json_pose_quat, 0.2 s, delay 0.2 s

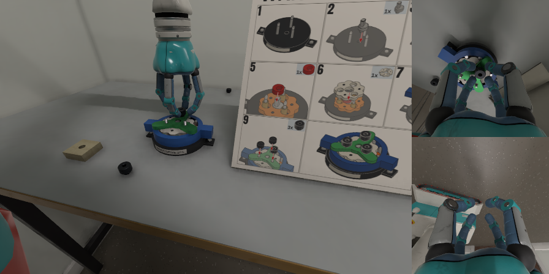R -155 -412 451, -2 0 -100, -89 45 1, 30, tips 0 -22 123, 21 0 123, 0 22 123, -21 0 123. L 374 269 886, 0 0 -100, 95 32 0, 27, tips 0 20 123, 20 0 123, 0 -20 123, -20 0 123. Base. Head 34 34. Camera 150 50 1020, 68 47 -57, 56 -83 0
{"right": {"position": [-0.155, -0.412, 0.451], "rotation": [0.006, 0.526, -0.850, -0.004], "gripper": 0.030, "thumb": [0.000, -0.022, 0.123], "index": [0.021, 0.000, 0.123], "middle": [0.000, 0.022, 0.123], "ring": [-0.021, 0.000, 0.123]}, "left": {"position": [0.374, 0.269, 0.886], "rotation": [0.000, -0.584, -0.811, -0.001], "gripper": 0.027, "thumb": [0.000, 0.020, 0.123], "index": [0.020, 0.000, 0.123], "middle": [0.000, -0.020, 0.123], "ring": [-0.020, 0.000, 0.123]}, "base": [0.000, 0.000, 0.000], "head": [0.600, 0.601]}

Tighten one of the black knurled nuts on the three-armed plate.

{"right": {"middle": [0.000, 0.021, 0.124]}, "left": {"position": [0.374, 0.269, 0.884], "rotation": [0.001, -0.216, -0.976, -0.001], "gripper": 0.026}, "head": [0.598, 0.601]}
